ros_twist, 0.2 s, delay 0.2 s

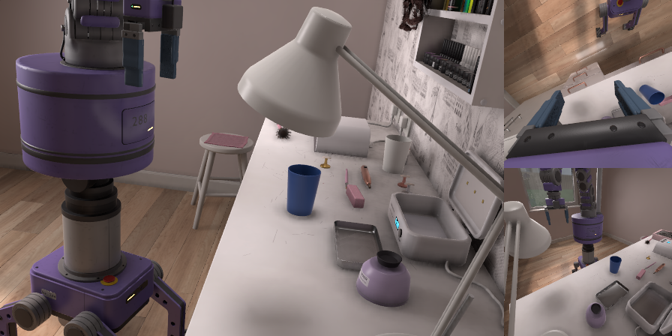R 404 -341 316, 0 0 -100, 0 100 0, 94. Base. Camera 846 -1047 463, -31 89 -34, 93 36 9

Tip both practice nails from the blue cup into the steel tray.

twist: {linear: {x: -0.004, y: 0.000, z: 0.001}, angular: {x: 0.00, y: 0.00, z: 0.00}}
gripper: {position: 0.094}
cmd_vel: {linear: {x: 0.016, y: 0.004}, angular: {z: 0.00}}
